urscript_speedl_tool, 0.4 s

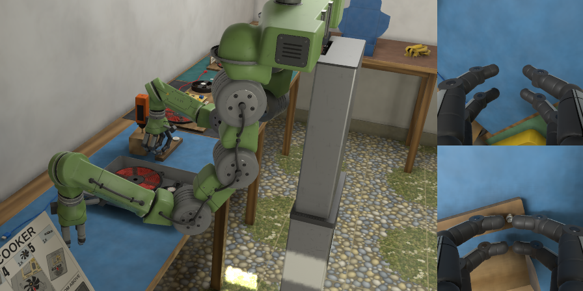R -184 901 1664, 0 100 0, -57 0 -82, 7, tips 19 -13 129, 18 10 129, -18 10 129, -18 -10 129. L -342 831 1051, -12 96 26, 33 29 -90, 30, tips 19 23 147, 18 -23 147, -18 -23 146, -18 23 147. Base. Camera 925, 3 46 89, 100 -6 0

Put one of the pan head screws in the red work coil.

speedl(in_tool([0.000, 0.000, 0.004, 0.00, 0.00, 0.00]), a=5) # right
rq_move(232) # right
set_thumb([0.000, 0.005, 0.000]) # right
set_index([0.000, -0.004, -0.001]) # right
set_middle([0.000, -0.004, -0.001]) # right
set_ring([0.000, 0.004, 0.000]) # right
speedl(in_tool([0.000, 0.000, 0.000, 0.00, 0.00, 0.00]), a=5) # left
rq_move(195) # left
set_thumb([0.000, 0.000, 0.000]) # left
set_index([0.000, 0.000, 0.000]) # left
set_middle([0.000, 0.000, 0.000]) # left
set_ring([0.000, 0.000, 0.000]) # left
set_base([0.000, 0.000, 0.000])
